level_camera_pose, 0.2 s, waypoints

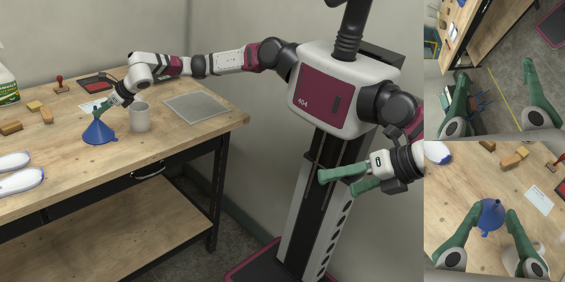R -330 671 1106, -69 70 16, 23 0 97, 45. L 299 484 565, -59 72 36, 81 51 29, 100. Camera 792, 4 57 82, 100 -7 0
R418668527431570516523500597045 L575621391441572536581551529100

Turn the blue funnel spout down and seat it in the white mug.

R413672527430570516522500598032 L575621391442573536581551528100
